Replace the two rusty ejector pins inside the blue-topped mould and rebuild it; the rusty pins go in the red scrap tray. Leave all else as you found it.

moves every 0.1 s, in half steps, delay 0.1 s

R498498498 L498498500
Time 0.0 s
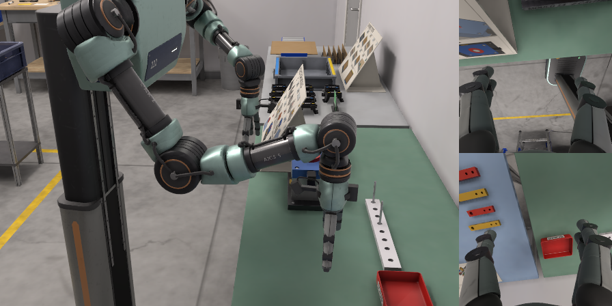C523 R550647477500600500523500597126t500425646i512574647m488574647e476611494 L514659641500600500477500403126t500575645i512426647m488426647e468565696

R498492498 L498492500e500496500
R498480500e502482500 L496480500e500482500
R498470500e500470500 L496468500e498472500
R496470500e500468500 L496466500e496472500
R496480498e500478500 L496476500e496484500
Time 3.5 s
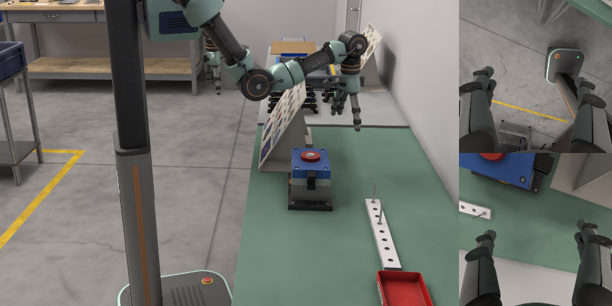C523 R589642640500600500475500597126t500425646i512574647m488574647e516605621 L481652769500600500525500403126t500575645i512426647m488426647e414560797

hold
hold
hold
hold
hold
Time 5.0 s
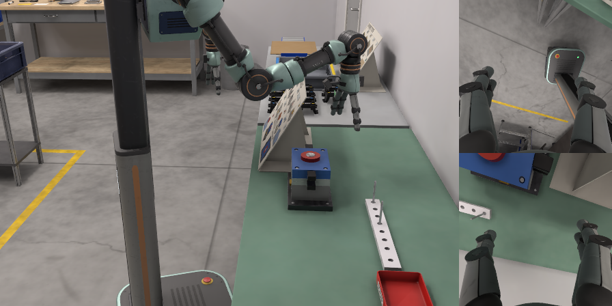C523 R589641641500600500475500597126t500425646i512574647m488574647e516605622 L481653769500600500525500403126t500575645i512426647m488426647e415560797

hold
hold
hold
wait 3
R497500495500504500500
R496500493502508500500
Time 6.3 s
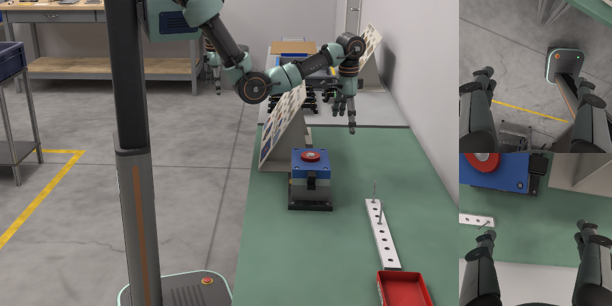C523 R588643638501600502493498600126t500425646i512574647m488574647e513607617 L481653769500600500525500403126t500575645i512426647m488426647e415560797

R484504471504536499500
R483504471504536499500
R481500472504536499500
R478500470504536499500
R478500470503536497500
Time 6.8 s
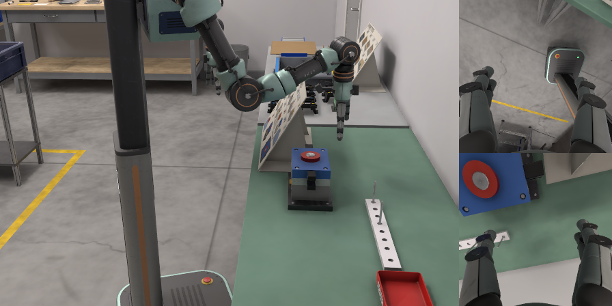C523 R583644631504600506527494596126t500425646i512574647m488574647e508610608 L481653769500600500525500403126t500575645i512426647m488426647e415560797

R478500470503536497500
R476498471502538500500
R472498472502538500500
R472500472502536500500
R473500474502536500500
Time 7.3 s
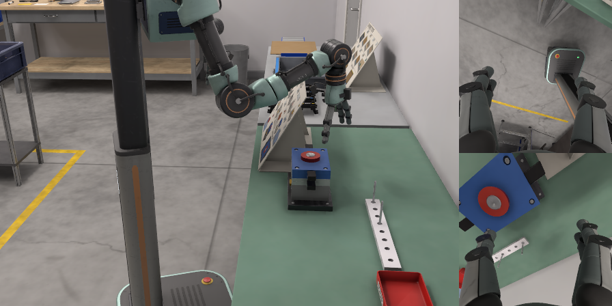C523 R577644624508600506558491581126t500425646i512574647m488574647e501612599 L481653769500600500525500403126t500575645i512426647m488426647e415560797

R471498476500536500500
R470500479500536502500
R468502481500536502500
R469504483500536502500
R469504485500538502500
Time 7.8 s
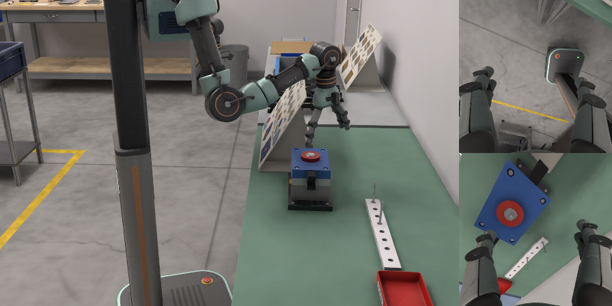C523 R570644618509600503582491557126t500425646i512574647m488574647e494612590 L481653769500600500525500403126t500575645i512426647m488426647e415560797

R470506487500536502500
R470508489501536504500
R471510493501536506500
R472512495500536506500
R470514497500536506500
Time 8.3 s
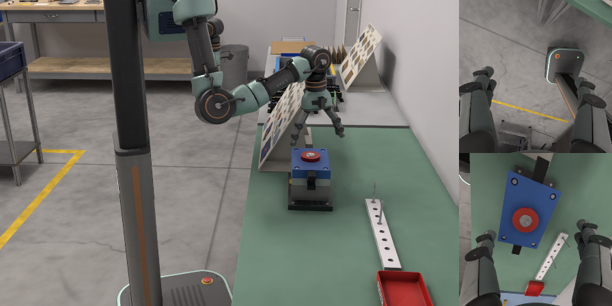C523 R562646615507600501596493526126t500425646i512574647m488574647e488612586 L481653769500600500525500403126t500575645i512426647m488426647e415560797

R471514499501536506500
R475514500501532506500
R480512501501528506500
R484510502499520504500
R490506500499512502500
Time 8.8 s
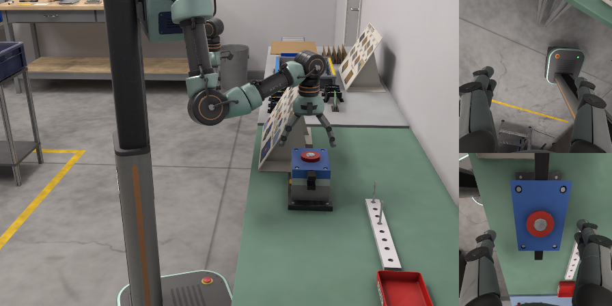C523 R556650615501600500600499495126t500425646i512574647m488574647e484613587 L481653769500600500525500403126t500575645i512426647m488426647e415560797

hold
hold
hold
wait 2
R497498497
hold
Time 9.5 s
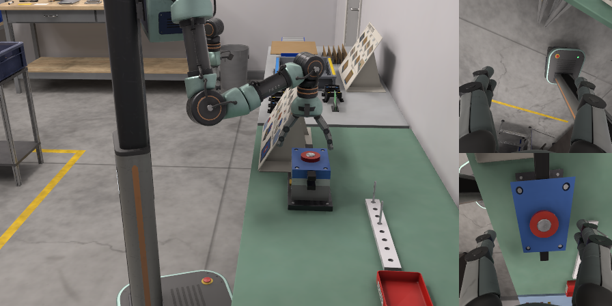C523 R555651615500600500599500489126t500425646i512574647m488574647e483613588 L481653769500600500525500403126t500575645i512426647m488426647e415560797

hold
R498498499
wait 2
R498496499 L498504499e500504500
R498498499 L498510499e500510500
L498510499e500512500
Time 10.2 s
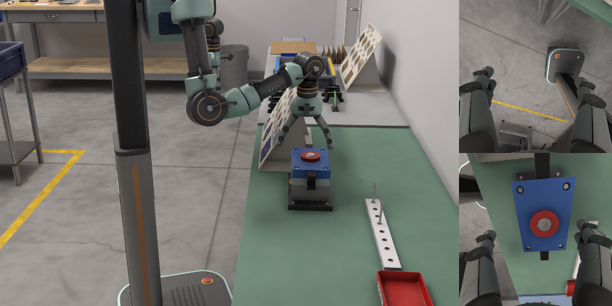C523 R554651615500600500599500489126t500425646i512574647m488574647e483614588 L481653769500600500525500403126t500575645i512426647m488426647e415561797

L500504498e500506500
hold
hold
hold
R505506497502498500500t500505500i500495500m500495500
R516518496
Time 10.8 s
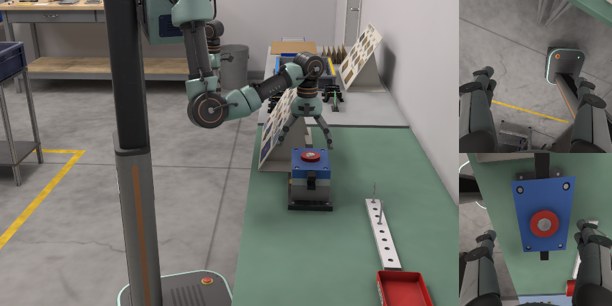C523 R554651615500600500599500489126t500425646i512574647m488574647e483615587 L481655769500600500525500403126t500575645i512426647m488426647e415562797

R519536495500496500500t500504500i500496500m500496500
R517550496t500507502i500495501m500495501
R510554498t500501500i500499500m500499500
R502548500t500506501i500495501m500495501
R498536499t500499499i500499499m500499499
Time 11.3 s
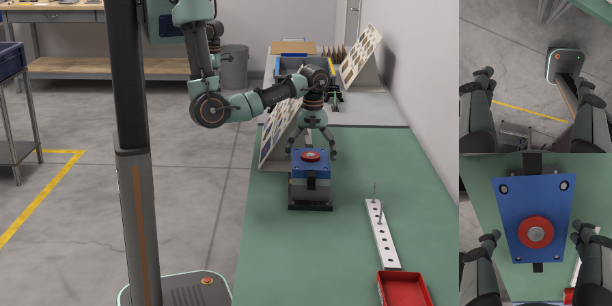C523 R559661614499600500600501492116t500433647i512566647m488566647e484616590 L481655769500600500525500403126t500575645i512426647m488426647e414563797

R498522499t500507499i500491499m500491499
R498510499t500509499i500491499m500491499
Rt500509499i500494500m500494500
Rt500507502i500493502m500493502
Rt500522503i500481503m500481503
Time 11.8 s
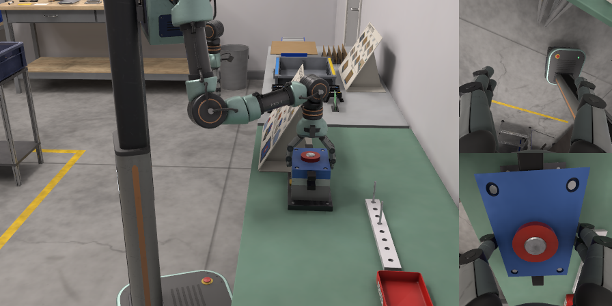C523 R559667615500600500600500492106t500438645i512561646m488561646e483616591 L481655769500600500525500403126t500575645i512426647m488426647e414563797

Rt500537500i500469501m500469501
Rt500538499i500468500m500468500
Rt500540497i500466499m500466499
Rt500539498
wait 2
R498496499
R498492499
R500486498
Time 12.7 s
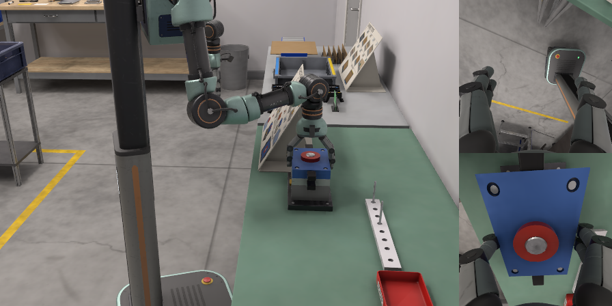C523 R559667615500600500600500491103t500440646i512560647m488560647e483616591 L481655769500600500525500403126t500575645i512426647m488426647e414563797

R500478498
R498462499
R498450499
R498452499
R498464499
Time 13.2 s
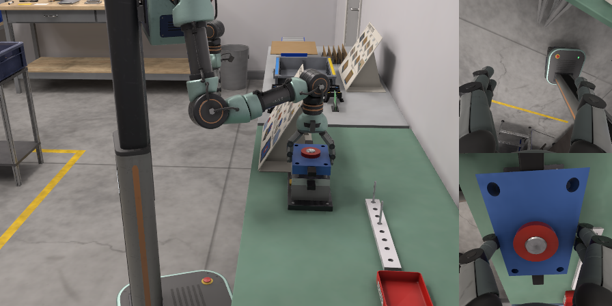C523 R559662614500600500600500492103t500440646i512560647m488560647e484616590 L481655769500600500525500403126t500575645i512426647m488426647e415562797

R500468500
hold
hold
R496490501
R496490499
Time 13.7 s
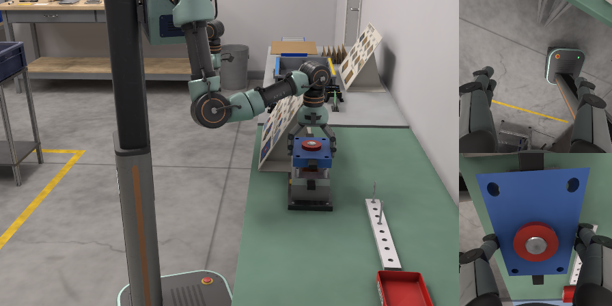C523 R559658614500600500600500492103t500440646i512560647m488560647e485615589 L481655769500600500525500403126t500575645i512426647m488426647e415562797

R497490488
R502490475
R509488452
R512490431
R514490408
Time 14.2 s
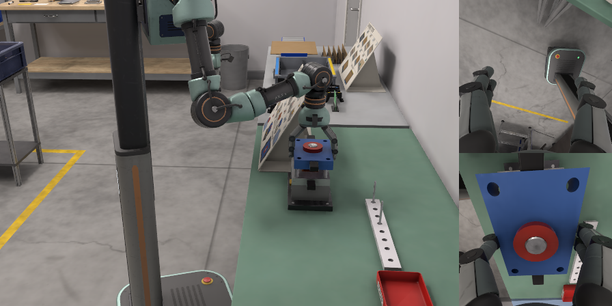C523 R560657609500600500600500492103t500440646i512560647m488560647e486613582 L481655769500600500525500403126t500575645i512426647m488426647e415562797

R515492397
R518490392
R518488390
R517488395
R517490395
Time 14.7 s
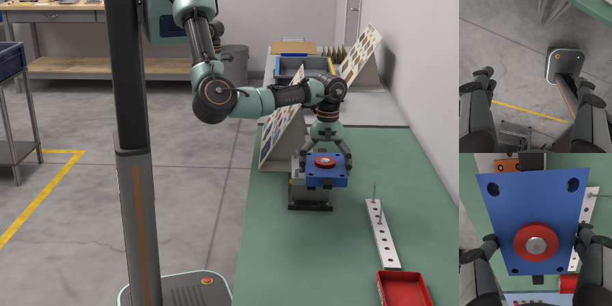C523 R565658582500600501600501492103t500440646i512560647m488560647e490596556 L481654769500600500525500403126t500575645i512426647m488426647e415562797

R516502399
R516514407
R512536423
R510554440
R503570464
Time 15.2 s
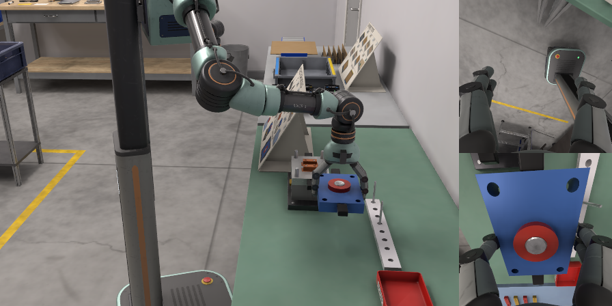C523 R570664556500600501600500491103t500440646i512560647m488560647e493587549 L481654769500600500525500403126t500575645i512426647m488426647e415562797

R501574481
R497568497
R497558503
R497536505
R497518505
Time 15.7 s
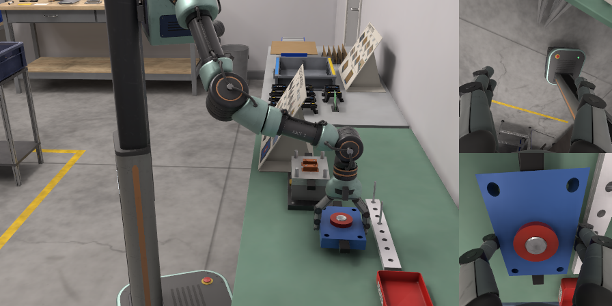C523 R571685550500600501600501491103t500440646i512560647m488560647e498597561 L482655769500600500525500403126t500575645i512426647m488426647e415562797

R499506502
R497510503t500530500i500475501m500475501
Rt500510501i500492501m500492501
Rt500499500i500501500m500501500
Rt500498500i500502500m500502500
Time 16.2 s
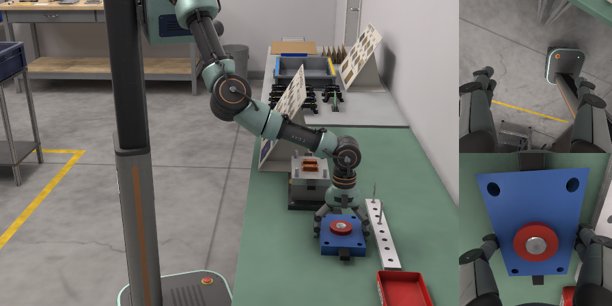C523 R571689550500600500600500491104t500439646i512561647m488561647e500599564 L481655769500600500525500403126t500575645i512426647m488426647e414562797

Rt500497500i500503500m500503500
Rt500496500i500503500m500503500
Rt500493500i500506500m500506500
Rt500493500i500504500
Ri500503500m500504500
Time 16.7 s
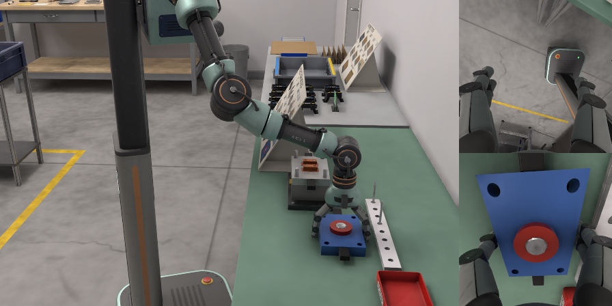C523 R571690551500600500600500491116t500433646i512566646m488566646e500599564 L481655769500600500525500403126t500575645i512426647m488426647e414563796

R496498499t500497499m500502500
R498488499m500502500
R498474499t500499499m500501500
R498450499t500501500i500499500m500498500
R498426499t500502500m500497500
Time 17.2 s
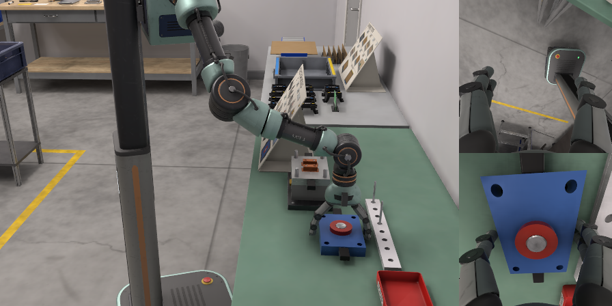C523 R571687551500600500600500491124t500428645i512569646m488571646e498598562 L481655769500600500525500403126t500575645i512426647m488426647e414563797

R498404500
R496396509
R492404527
R489422546
R483446572
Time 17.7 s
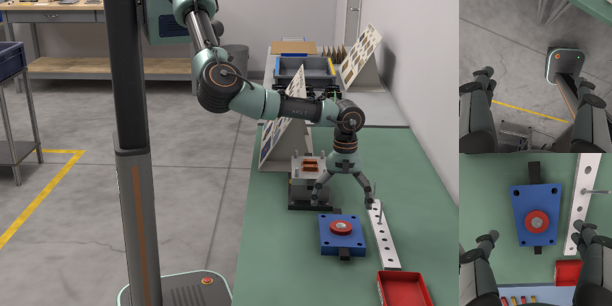C523 R571664553500600500600500492120t500430645i512568646m488568646e493586549 L481655769500600500525500403126t500575645i512426647m488426647e414563797

R480468592
R479486604
R479496606
R478500609
R478500609
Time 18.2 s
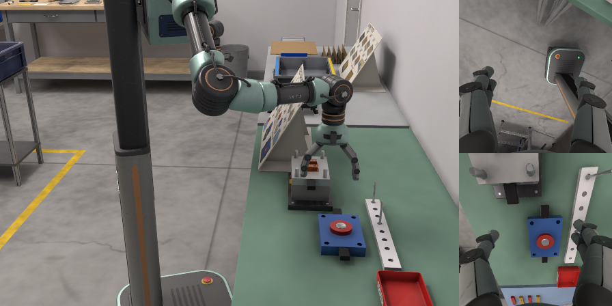C523 R566656577500600500600500491120t500431645i512568646m488568646e490592552 L481655769500600500525500403126t500575645i512426647m488426647e414563796

R478500609
R479500604
R479500596
R481498581
R485500555
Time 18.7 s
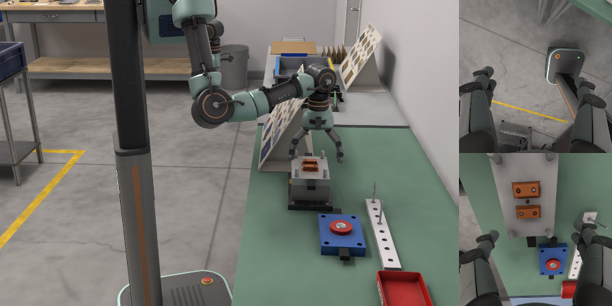C523 R561657606500600500600500492120t500431645i512568646m488568646e487611578 L481655769500600500525500403126t500575645i512426647m488426647e414563797

R492500533
R497500513
R498498500
hold
hold
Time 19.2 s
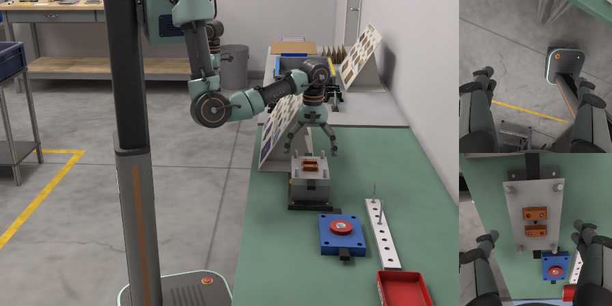C523 R559657614500600500600500492120t500431645i512568646m488568646e485615589 L481655769500600500525500403126t500575645i512426647m488426647e414563797

hold
hold
R498510499
R498524499
R498542499
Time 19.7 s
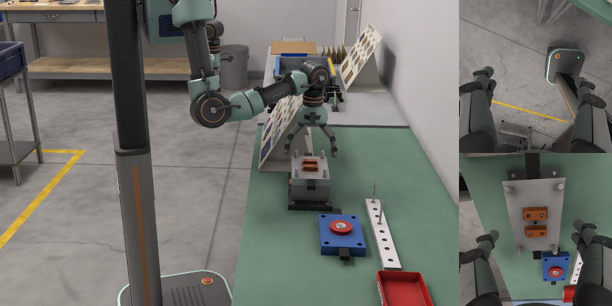C523 R559658614500600500600500491120t500431645i512568646m488568646e485615589 L481655769500600500525500403126t500575645i512426647m488426647e414563797

R500554498
R500552498
R498544500t500505500i500495500m500495500
R498532499t500512500i500488500m500487500
R498520499t500512500i500488500m500488500
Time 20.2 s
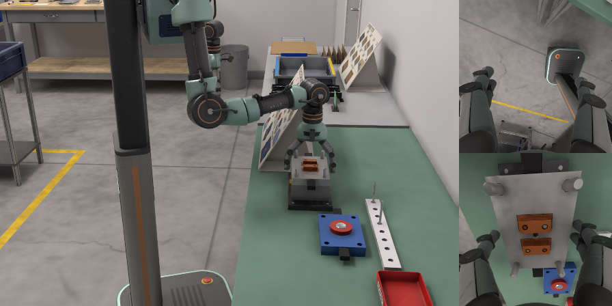C523 R559671615500600500600500492114t500434645i512565647m488565647e483617592 L481655769500600500525500403126t500575645i512426647m488426647e414563797

R498510499t500509500i500493500m500498500
Rt500510503i500491502m500490502
Rt500525504i500479503m500478503
R498502499500498500500t500538501i500468502m500467501
Ri500469501
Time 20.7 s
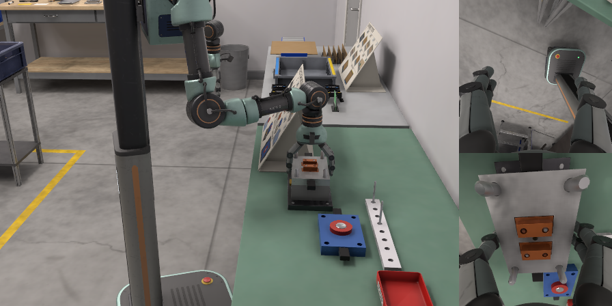C523 R559673614500600500600500492104t500439646i512560647m488560647e482617593 L481655769500600500525500403126t500575645i512426647m488426647e414563796

Rt500540497i500467499m500466499
Rm500467499
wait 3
R497498497
R497492497502500500500
R497484497
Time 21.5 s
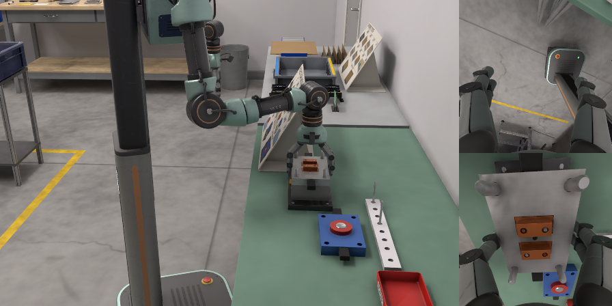C523 R559672614500600500600500492103t500439646i512559647m488559647e482617592 L481655769500600500525500403126t500575645i512426647m488426647e414563797

R497474497
R498460499
R498450499
R498434499
R498434500
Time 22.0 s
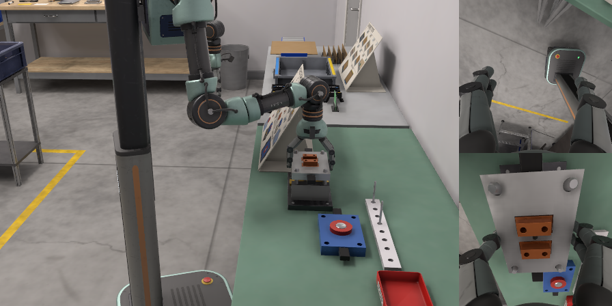C523 R559667614500600501600500492103t500439646i512559647m488559647e482616590 L482655769500600500525500403126t500575645i512426647m488426647e415562797

R498442500
R498458500
R498472499
R500482500
hold
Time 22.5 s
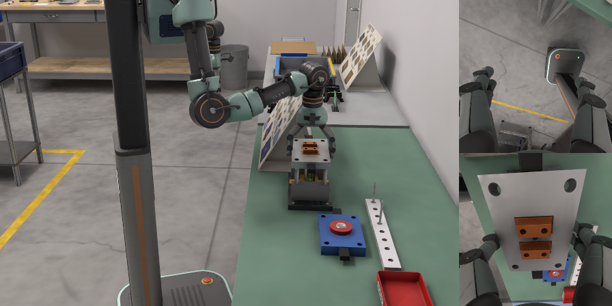C523 R558658614500600501600500492103t500439646i512559647m488559647e484615588 L481655769500600500525500403126t500575645i512426647m488426647e415562797

hold
R507490504
R519490510
R540488519
R558488527
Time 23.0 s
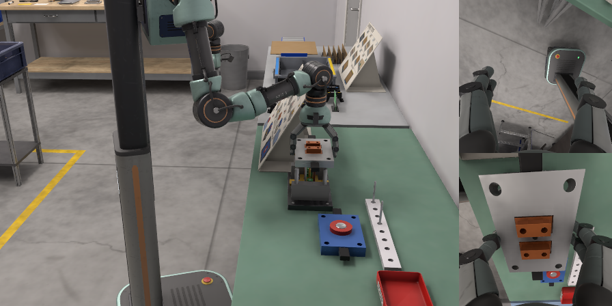C523 R562658616500600501600500492103t500439646i512559647m488559647e487616590 L481655769500600500525500403126t500575645i512426647m488426647e415562797

R577488536502500500500
R588490540
R592490539
R590490539
R581502535
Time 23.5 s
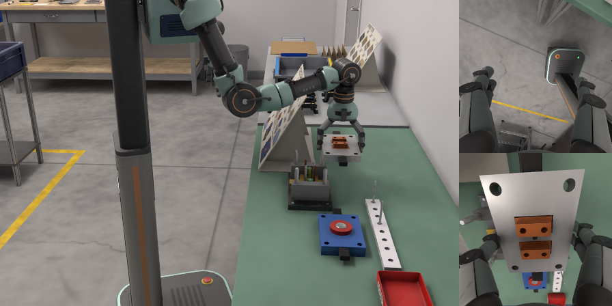C523 R585658625499600502600501492103t500439646i512559647m488559647e506613605 L482655769500600500525500403126t500575645i512426647m488426647e415562797

R572518531501500498500
R553542524
R533558516
R514570507
R504572501
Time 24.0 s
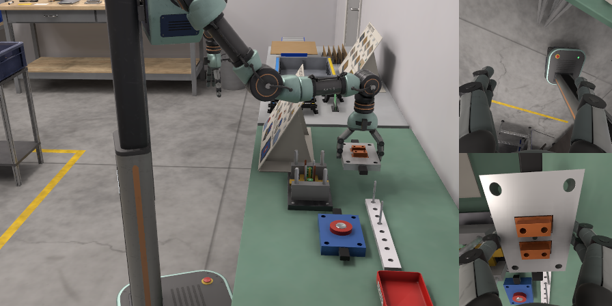C523 R600671632499600502600501492103t500439646i512559647m488559647e522604615 L482655769500600500525500403126t500575645i512426647m488426647e415562797

R498564499
R498550499
R498530499
R498514499
R498506499
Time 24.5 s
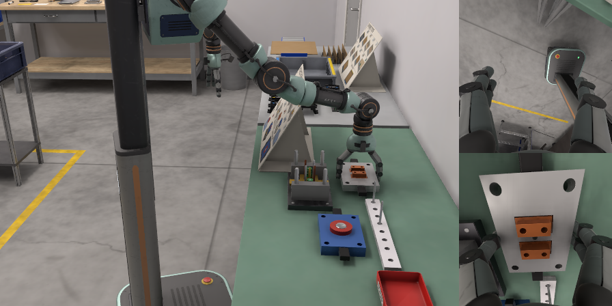C523 R601688632500600502600500492103t500439646i512559647m488559647e527600618 L482655769500600500525500403126t500575645i512426647m488426647e415562797

R498508500t500530501i500475501m500475501
R498504499500500500500t500510501i500492501m500491501
Rt500499500i500501500m500501500
R496498499t500498500i500502500m500502500
Rt500497500i500503500m500503500
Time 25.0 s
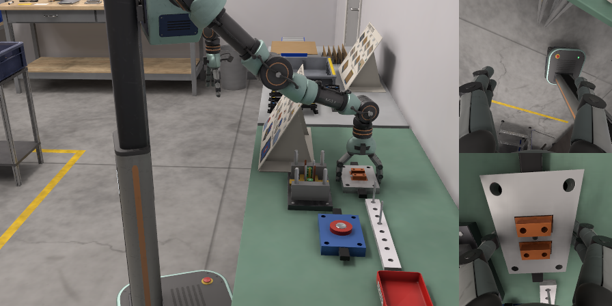C523 R601689633501600502600500492107t500437645i512561647m488561647e530597619 L481655769500600500525500403126t500575645i512426647m488426647e414562797

Rt500497500i500504500m500504500
Rt500493500i500506500m500506500
Rt500496500
hold
R495500497t500501500
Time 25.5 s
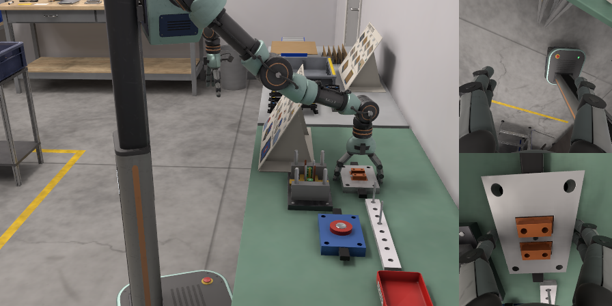C523 R601689633500600502600500492121t500430645i512568646m488568646e529597619 L481655769500600500525500403126t500575645i512426647m488426647e414562797

hold
hold
R497498497
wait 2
R498488499
R498474499
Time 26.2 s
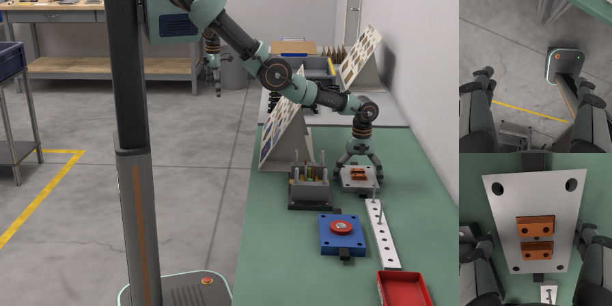C523 R600690633500600502600500492120t500431645i512568646m488568646e529598618 L481655769500600500525500403126t500575645i512426647m488426647e415562797

R497450497
R497430497
R498410499
R495402497
R486406493
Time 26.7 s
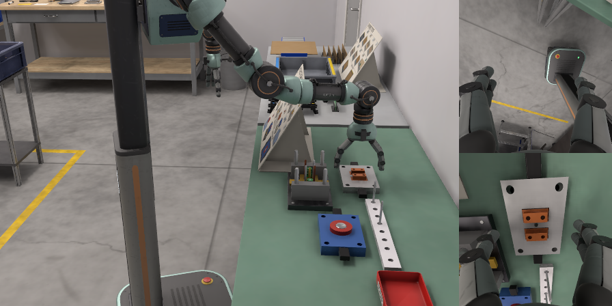C523 R600675632501600502600500492120t500431645i512568646m488568646e523603616 L481655769500600500525500403126t500575645i512426647m488426647e415562797

R472418488t500496500i500504500m500504500
R451442479t500494500i500506500m500506500
R432464468
R414484460
R407498457498500500500
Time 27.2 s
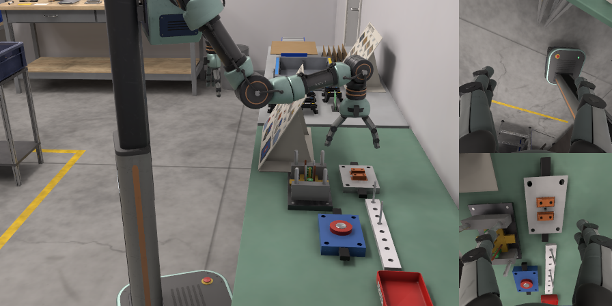C523 R591656628501600502600499492126t500425645i512574646m488574646e513609610 L481655769500600500525500403126t500575645i512426647m488426647e415562797

R405504458
R402504456499500502500
R414502462
R426502467
R449502476
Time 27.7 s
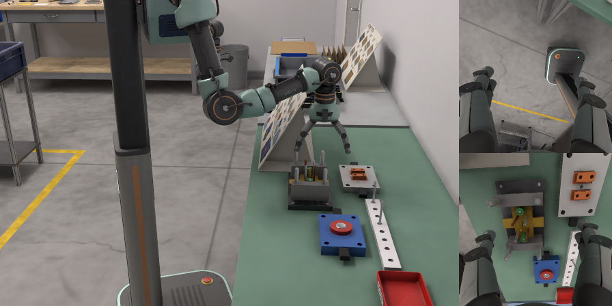C523 R566657618501600501600499492126t500425645i512574646m488574646e492616594 L481655769500600500525500403126t500575645i512426647m488426647e414563797

R467500485
hold
R495500497
hold
hold
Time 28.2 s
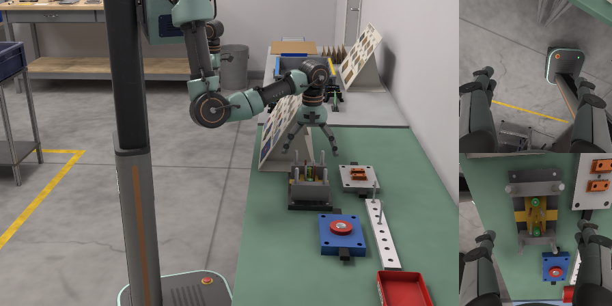C523 R558657614500600501600500492126t500425645i512574646m488574646e485615588 L481655769500600500525500403126t500575645i512426647m488426647e414563797

hold
R498498499
R498504499
R500514498498500500500
R500534500
R500552500
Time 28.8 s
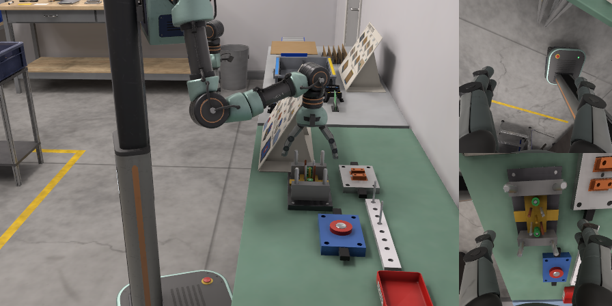C523 R558659614500600500600500492126t500425645i512574646m488574646e485615589 L481655769500600500525500403126t500575645i512426647m488426647e414563797

R500566498
R500570498
R497568497500500498500
R496556499 L498498499
R498542499t500509500i500491500m500491500
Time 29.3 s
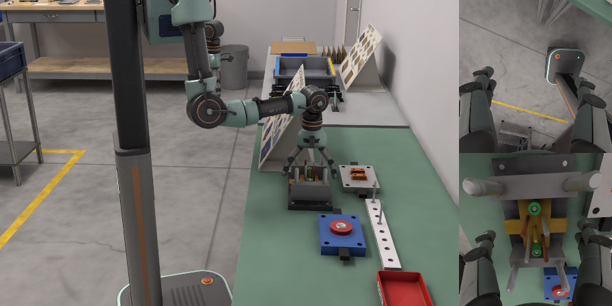C523 R559677614500600500600500492126t500425645i512574646m488574646e482617593 L481655769500600500525500403126t500575645i512426647m488426647e414563797

R500528498t500513500i500488500m500488500
R500516498t500511500i500489500m500489500
Rt500501501i500500501m500500501
Rt500507504i500496503m500496503
Rt500515505i500489504m500490504
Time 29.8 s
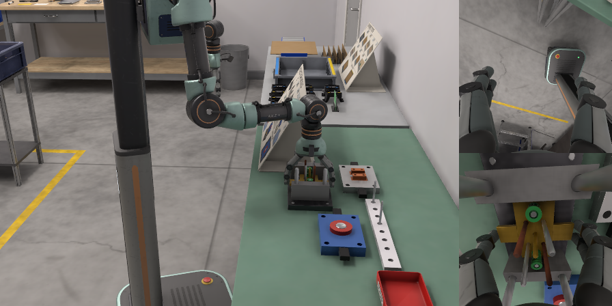C523 R559683614500600500600500492118t500432645i512567647m488567647e482617595 L481655769500600500525500403126t500575645i512426647m488426647e415562797

R498500499t500515503i500487503m500488503
Rt500517502i500486502m500486502
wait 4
R498496499
R498490499
R500482498
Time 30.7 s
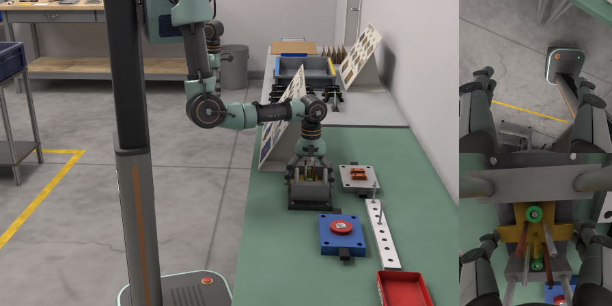C523 R558683614500600500600500492114t500434646i512566647m488566647e482617595 L481655769500600500525500403126t500575645i512426647m488426647e415562797

R500476498
R498472499
R498468500
R500468498
R500466498
